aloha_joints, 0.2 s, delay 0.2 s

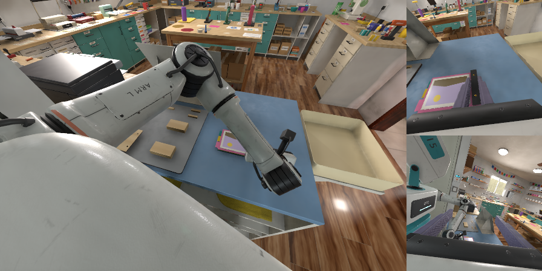R joints 57 52 -6 89 -41 90 -48, 425 -228 450, 2 100 -7, 99 0 16, 128. L joints 93 1 -120 102 -139 93 131, 532 34 39, 78 25 -57, 30 -95 0, 21. Torso joints 367. Base. Head 34 50. Camera 134 43 472, 54 36 -76, 55 -83 0
[1.632, 0.010, -2.103, 1.775, -2.426, 1.618, 2.284, 0.17, 0.994, 0.905, -0.110, 1.546, -0.717, 1.566, -0.834, 1.00, 0.367, 0.000, 0.000, 0.000, 0.587, 0.868]

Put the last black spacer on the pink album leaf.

[1.614, 0.003, -2.115, 1.763, -2.440, 1.614, 2.293, 0.12, 0.994, 0.905, -0.110, 1.546, -0.718, 1.566, -0.834, 1.00, 0.367, 0.000, 0.000, 0.000, 0.587, 0.867]
